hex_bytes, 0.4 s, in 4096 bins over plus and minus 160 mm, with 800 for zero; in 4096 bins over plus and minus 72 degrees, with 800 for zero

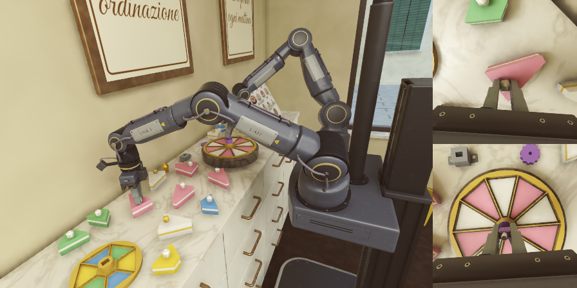R 27 399 1073, -31 94 17, 47 0 88, 17. L -311 459 667, 0 100 0, -6 0 100, 18. Base. Camera 516, -3 38 92, 100 8 0

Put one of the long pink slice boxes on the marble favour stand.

8018037FB800800800AEB800800800800800800DFB800800800
